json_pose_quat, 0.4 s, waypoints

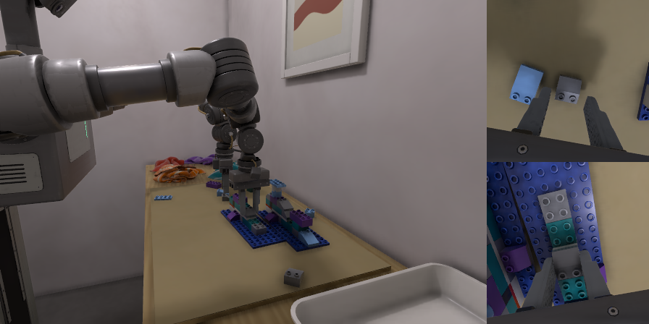R 560 -62 62, 0 0 -100, -100 -7 0, 31. L 553 178 60, 0 0 -100, -18 -98 0, 43. Base. Camera 302 -756 361, 32 92 -20, 94 -33 -1
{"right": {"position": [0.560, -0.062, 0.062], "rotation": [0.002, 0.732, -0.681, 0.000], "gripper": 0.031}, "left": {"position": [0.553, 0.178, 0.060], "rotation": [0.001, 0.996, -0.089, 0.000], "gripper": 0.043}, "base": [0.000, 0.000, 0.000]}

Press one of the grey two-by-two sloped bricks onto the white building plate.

{"right": {"position": [0.560, -0.062, 0.057], "rotation": [0.003, 0.732, -0.681, -0.001], "gripper": 0.000}, "left": {"position": [0.555, 0.178, 0.051], "rotation": [0.001, 0.996, -0.094, 0.000]}}
